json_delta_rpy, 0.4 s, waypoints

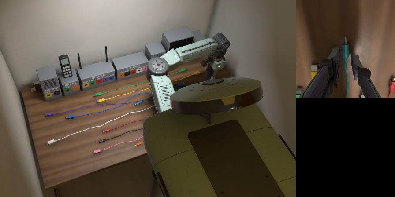R 659 -392 837, 0 -3 -100, -100 -3 0, 20. Base. Camera -288 392 2123, 56 -25 -79, -34 -94 6

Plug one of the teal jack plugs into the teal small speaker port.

{"arm": {"position": {"x": -0.5, "y": 0.8, "z": -19.0}, "rotation": {"roll": -0.1, "pitch": 0.0, "yaw": 0.0}, "grip": 0.16}, "base": {"forward": -0.1, "left": 0.0, "turn_left": 0.0}}
